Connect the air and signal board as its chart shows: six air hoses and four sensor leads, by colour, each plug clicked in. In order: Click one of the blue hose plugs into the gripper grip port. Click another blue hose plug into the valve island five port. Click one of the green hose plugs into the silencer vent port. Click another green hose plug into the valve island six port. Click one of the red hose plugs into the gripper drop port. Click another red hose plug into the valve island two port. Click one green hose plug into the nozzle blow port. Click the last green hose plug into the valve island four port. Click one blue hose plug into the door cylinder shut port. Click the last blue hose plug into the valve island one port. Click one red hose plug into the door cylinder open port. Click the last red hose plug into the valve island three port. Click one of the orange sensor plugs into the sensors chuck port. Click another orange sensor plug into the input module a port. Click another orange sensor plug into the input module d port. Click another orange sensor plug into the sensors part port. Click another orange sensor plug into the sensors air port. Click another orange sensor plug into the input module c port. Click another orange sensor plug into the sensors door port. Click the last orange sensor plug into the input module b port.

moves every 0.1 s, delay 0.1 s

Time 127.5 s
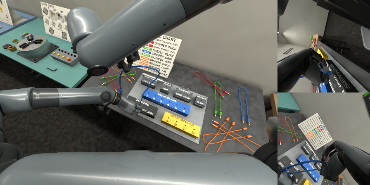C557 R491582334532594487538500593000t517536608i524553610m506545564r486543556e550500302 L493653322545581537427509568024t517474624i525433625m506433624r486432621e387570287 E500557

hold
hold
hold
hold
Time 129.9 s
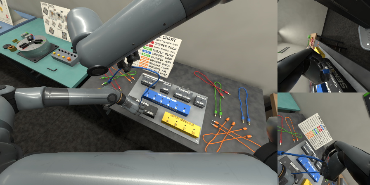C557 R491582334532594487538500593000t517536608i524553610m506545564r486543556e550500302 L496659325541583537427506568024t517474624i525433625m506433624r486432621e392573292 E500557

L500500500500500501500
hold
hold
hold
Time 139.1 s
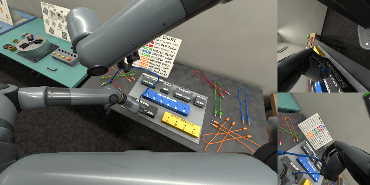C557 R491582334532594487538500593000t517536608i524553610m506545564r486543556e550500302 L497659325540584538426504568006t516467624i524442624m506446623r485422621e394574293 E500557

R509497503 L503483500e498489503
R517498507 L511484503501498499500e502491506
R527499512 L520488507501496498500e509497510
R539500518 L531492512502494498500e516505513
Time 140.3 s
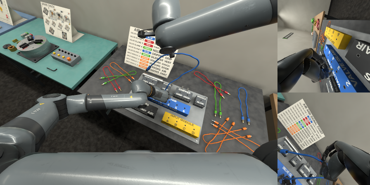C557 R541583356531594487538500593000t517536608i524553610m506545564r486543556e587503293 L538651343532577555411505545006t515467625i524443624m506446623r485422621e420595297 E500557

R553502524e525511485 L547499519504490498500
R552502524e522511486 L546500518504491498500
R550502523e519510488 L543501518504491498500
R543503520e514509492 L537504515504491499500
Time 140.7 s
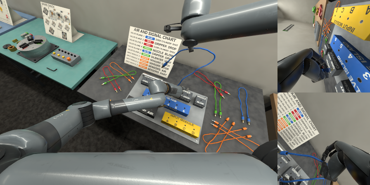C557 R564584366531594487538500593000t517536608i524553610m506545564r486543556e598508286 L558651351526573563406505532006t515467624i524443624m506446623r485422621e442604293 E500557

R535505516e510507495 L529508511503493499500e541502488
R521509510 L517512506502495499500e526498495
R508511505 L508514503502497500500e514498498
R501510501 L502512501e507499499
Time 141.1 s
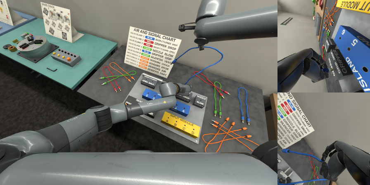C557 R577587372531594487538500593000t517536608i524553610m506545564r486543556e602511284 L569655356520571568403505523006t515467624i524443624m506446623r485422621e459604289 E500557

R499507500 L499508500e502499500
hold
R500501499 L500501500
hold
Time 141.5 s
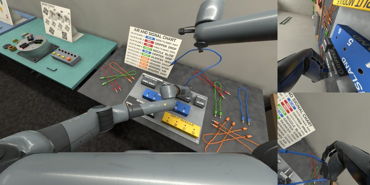C557 R578590373531594487538500593000t517536608i524553610m506545564r486543556e603512284 L570657356520570568403505523006t515467624i524443624m506446623r485422621e462604289 E500557

hold
hold
hold
hold
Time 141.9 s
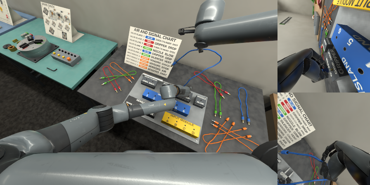C557 R578590372531594487538500593000t517536608i524553610m506545564r486543556e603512284 L570657356520570568403505523006t515467624i524443624m506446623r485422621e462604289 E500557

hold
hold
hold
hold
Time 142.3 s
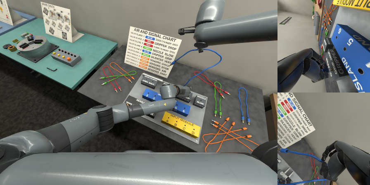C557 R578590373531594487538500593000t517536608i524553610m506545564r486543556e603512284 L569657356520570568403505523006t515467624i524443624m506446623r485422621e462604289 E500557

hold
hold
hold
hold
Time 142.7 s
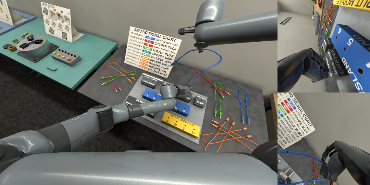C557 R578590373531594487538500593000t517536608i524553610m506545564r486543556e603512284 L569657356520570568403505523006t515467624i524443624m506446623r485422621e462604289 E500557

hold
hold
hold
hold
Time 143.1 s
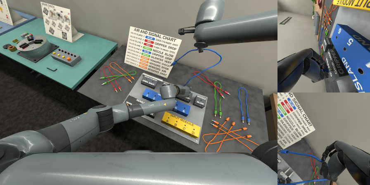C557 R578590373531594487538500593000t517536608i524553610m506545564r486543556e603512284 L569657356520570568403505523006t515467624i524443624m506446623r485422621e462604289 E500557

hold
hold
hold
L499503500504501497500
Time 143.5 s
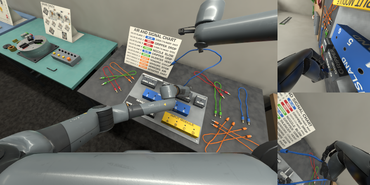C557 R578590373531594487538500593000t517536608i524553610m506545564r486543556e603512284 L569657356520570568403505523006t515467624i524443624m506446623r485422621e462604289 E500557

L499504500507501495500e498509489
L499504499505501496500
hold
hold
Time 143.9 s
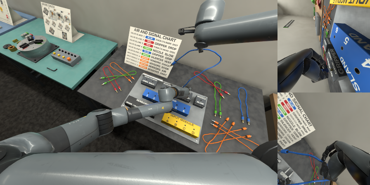C557 R578589373531594488538500593000t517536608i524553610m506545564r486543556e603512285 L570658356525564573404509525006t515467624i524443623m506446623r485422621e461606287 E500557

hold
hold
hold
hold
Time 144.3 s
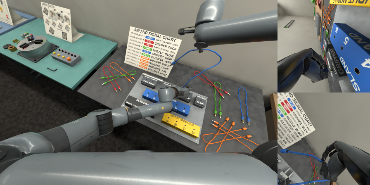C557 R578590373531594488538500593000t517536608i524553610m506545564r486543556e603512285 L570658356525564573404509525006t514467624i524443623m506446623r485422621e461606286 E500557

hold
L501502503
L503501505499499501500
L503502505e505494505
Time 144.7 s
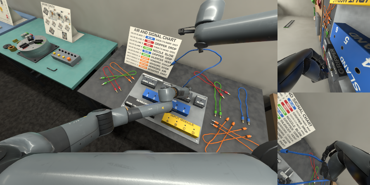C557 R578590373531594488538500593000t517536608i524553610m506545564r486543556e603512285 L570658357524564573403509525006t514467624i524443623m506445623r485422621e461606287 E500557

L502503503e504495504
L502502503e503497503
L502501502e503497503
L502501502e503497502
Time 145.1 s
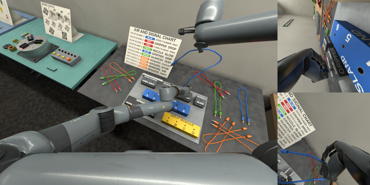C557 R578590373531594487538500593000t517536608i524553610m506545564r486543556e603512285 L571658358523565572403508524006t514468625i524443623m506446623r485422621e463604288 E500557

L502501503e504496502
L503502503e504496502
L503502503
L501503502
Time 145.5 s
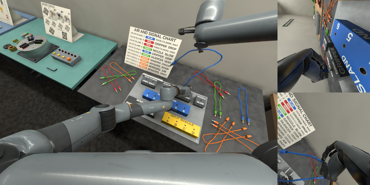C557 R578590373531594488538500593000t517536608i524553610m506545564r486543556e603512285 L572658359523565572403508524006t514468624i524444623m506445623r485422621e464602290 E500557

L500504501
L500505501
L500505501e501499500
hold
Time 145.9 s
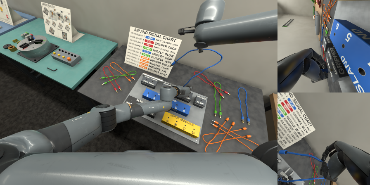C557 R578589373531594488538500593000t517536608i524553610m506545564r486543556e603512285 L572659358523565572403508524006t513468624i524444623m506445623r485422621e465602290 E500557

hold
hold
L500502501
hold
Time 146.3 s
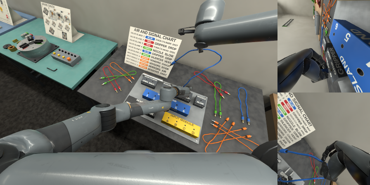C557 R578590373531594488538500593000t517536608i524553610m506545564r486543556e603512285 L572660358523565572403508524006t514468624i524444623m506445623r485422621e465602290 E500557

hold
hold
hold
hold
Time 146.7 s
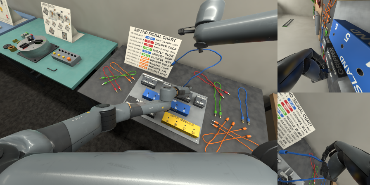C557 R578590373531594488538500593000t517536608i524553610m506545564r486543556e603512285 L572660358523565572403508524006t514468624i524444623m506445623r485422621e465602290 E500557

hold
hold
hold
hold
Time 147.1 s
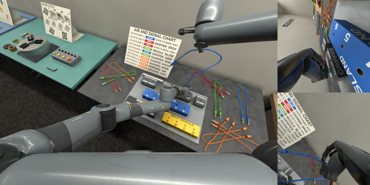C557 R578590373531594488538500593000t517536608i524553610m506545564r486543556e603512285 L572660358523565572403508524006t514468624i524444623m506445623r485422621e465602290 E500557

hold
L500501502501501499500t503492498i500497501m500498501r500503500
L499501502501501498500t504485496i500501500m500500501r501509500
L500500502497501500500t505479493i500505499m500503499r501514500
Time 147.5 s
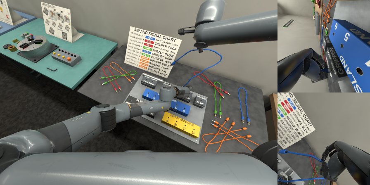C557 R578590373531594488538500593000t517536608i524553610m506545564r486543556e603512285 L572660359524564573404509525008t514467624i524442624m506443624r485423621e465602290 E500557

L501500501493500503500t505479493i499509497m500507497r502517500
L501500502491499504500i499510496m500509495r502517500
L501500501491499504500m500509496
L501500500491500504500m500508496
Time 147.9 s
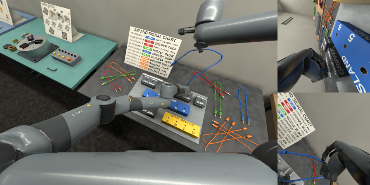C557 R578590372531594488538500593000t517536608i524553610m506545564r486543556e603512284 L572659359521572566403508523006t514465624i525441624m506442625r487443621e464596296 E500557

L500500500491500505500
L500501500490500505500
L500501500491500504500
L500501500
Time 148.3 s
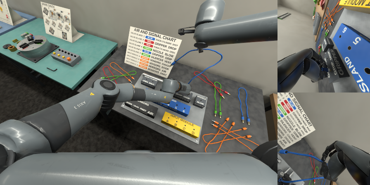C557 R578590372531594488538500593000t517536608i524553610m506545564r486543556e603512284 L572659359516581556403504522005t514464623i525440624m506443624r487447621e468584304 E500557

L500501499498500501500
Lt505483494i499512496
hold
hold
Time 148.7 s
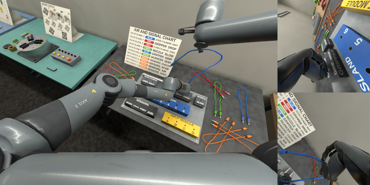C557 R578590373531594487538500593000t517536608i524553610m506545564r486543556e603512285 L571659359515583553403503522005t514464623i525440624m506443624r487447621e470579306 E500557

hold
hold
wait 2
Lt506474490i499517493m500510496
Lt508466484i498522490m500512494
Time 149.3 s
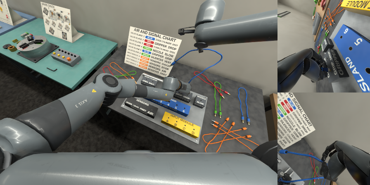C557 R578590373531594487538500593000t517536608i524553610m506545564r486543556e603512284 L571659359515583553403503522005t514464623i525440624m506443624r487447621e470579306 E500557

Lt508465483i498523489
Lm500512493
L500501499t509463481i498520491m500510495
hold
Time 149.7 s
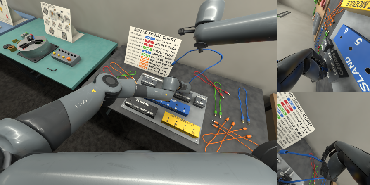C557 R578590372531594487538500593000t517536608i524553610m506545564r486543556e603512284 L571659359515583553403503522003t513462623i525440624m506444624r487447621e470579306 E500557

hold
hold
hold
hold
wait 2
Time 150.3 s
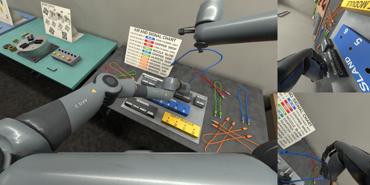C557 R578590373531594487538500593000t517536608i524553610m506545564r486543556e603512284 L571659359515583553403504522003t512461623i525439624m506443624r487447621e470579306 E500557

hold
hold
hold
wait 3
Lt507480491i500502500m500514492r499493499
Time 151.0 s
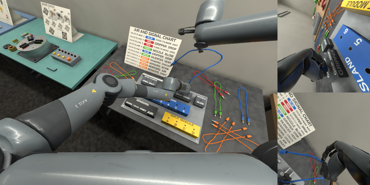C557 R578590373531594487538500593000t517536608i524553610m506545564r486543556e603512285 L571659359515583553403504522003t512460623i525439624m506443624r487447621e470579306 E500557

Lt507478490
Lr499493499
L502501499500500500500t506480491i500505499r499490501
Li499507498m500510494r499489501
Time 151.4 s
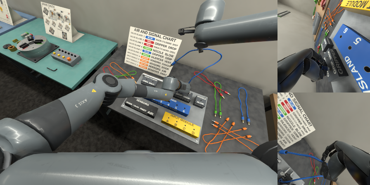C557 R578590372531594487538500593000t517536608i524553610m506545564r486543556e603512284 L571659359515583553402503522002t514458622i525435626m506445623r486440620e470579306 E500557

Lm500509495r499489501
Lt504481491i499507499m500508496r499489500
hold
hold
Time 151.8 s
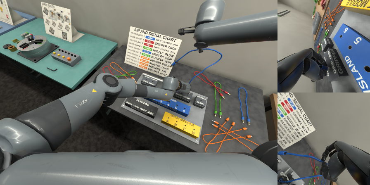C557 R578590372531594487538500593000t517536608i524553610m506545564r486543556e603512284 L571659360514583553402503521001t514458621i525434626m506446623r485426621e470579306 E500557

hold
hold
hold
hold
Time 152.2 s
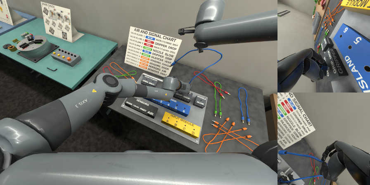C557 R578590372531594487538500593000t517536608i524553610m506545564r486543556e603512284 L571659360514583553402503521001t514457621i525434626m506446623r485423621e470579306 E500557

L503502497501502495500
L502504498502503492500
L502506498499502497500
L504507499497500503500
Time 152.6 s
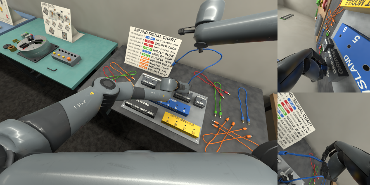C557 R578590373531594488538500593000t517536608i524553610m506545564r486543556e604512285 L571660360521582554403509523000t514457621i525434626m506446623r485423621e468583305 E500557

L505507497502499504500
L504507495507499502500
L501508494508500497500
L499508495506502492500
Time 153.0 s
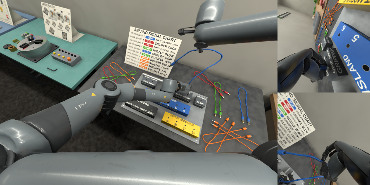C557 R578590373531594488538500593000t517536608i524553610m506545564r486543556e603512285 L571661360517580558403505522000t513457621i525435626m506447622r485423621e469584304 E500557

L498509497500504491500
L498509498495504492500i499506499r500496500
L501508499491503497500t506482491i500505499
L502507500490502503500i500504499
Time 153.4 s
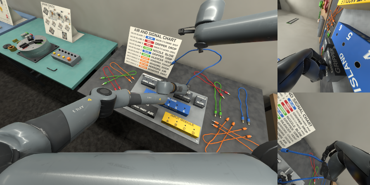C557 R578590373531594487538500593000t517536608i524553610m506545564r486543556e603512285 L570662360529578555405517525000t512456620i525434627m506447622r485421621e465591300 E500557

L504507499494499508500
L505509497499497511500t506482491i500504500
L505511495504497509500t506482490i500503500m500508496
L504512494508498506500
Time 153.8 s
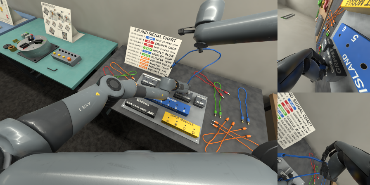C557 R578589373532594488538499593000t517536608i524553610m506545564r486543556e604512285 L571661361519583552403509523000t513457620i525435626m506447622r484419621e473580305 E500557

L501514496505500500500
L498514498500502496500
L499513498499502497500
L501512498
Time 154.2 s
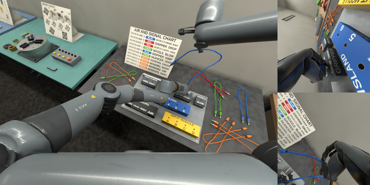C557 R578589373532594488538500593000t517536608i524553610m506545564r486543556e604512285 L571662361523580555404512524000t513457620i525434627m506447622r484419621e469586303 E500557

L502506497
L503500497
L504499497t506481490
hold
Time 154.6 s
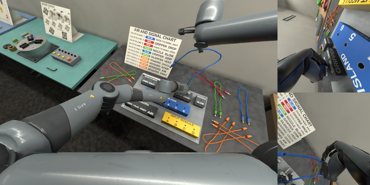C557 R578590372531594487538500593000t517536608i524553610m506545564r486543556e603512284 L570661360523580555403511524000t513456619i525434627m506447622r484419621e467586303 E500557

Lm500508496
Li500503500m500509495
Lt505482490m500510494
hold
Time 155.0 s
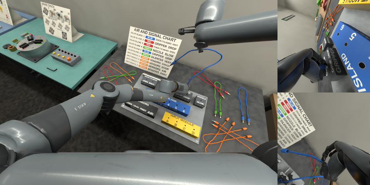C557 R578590372531594487538500593000t517536608i524553610m506545564r486543556e603512284 L570661360522580556403510523000t514456619i525434627m506448622r484419621e467586303 E500557

Lm500511493
hold
Lm500512493
hold
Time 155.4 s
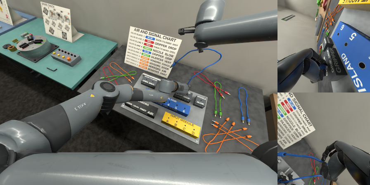C557 R578590372531594487538500593000t517536608i524553610m506545564r486543556e603512284 L570661360522580555403510523000t514456619i525434627m506448621r484419621e467585303 E500557

hold
hold
hold
hold
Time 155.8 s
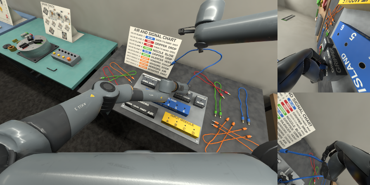C557 R578590372531594487538500593000t517536608i524553610m506545564r486543556e603512284 L570661360522580555403510523000t514456619i525434627m506448621r484419621e467585303 E500557

hold
hold
hold
hold
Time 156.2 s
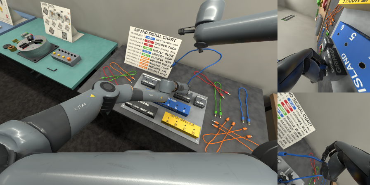C557 R578590372531594487538500593000t517536608i524553610m506545564r486543556e603512284 L570661360522580555403510523000t514456619i525434627m506448621r484419621e467585303 E500557

hold
hold
hold
hold
